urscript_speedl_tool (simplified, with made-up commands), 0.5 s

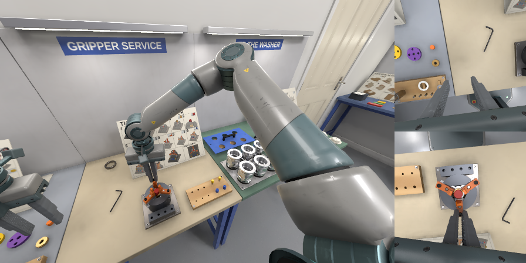R -185 482 350, 0 100 0, -98 0 -19, 8. L -434 426 159, 0 100 0, 91 0 41, 54. Base. Camera 587, 0 57 82, 100 0 0

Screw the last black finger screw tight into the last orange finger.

right: speedl(in_tool([0.000, 0.000, 0.000, 0.01, 0.00, 0.99]), a=5)
right: rq_move(255)
left: speedl(in_tool([0.000, 0.000, 0.000, 0.00, 0.00, 0.00]), a=5)
left: rq_move(147)
set_base([0.000, 0.000, 0.000])
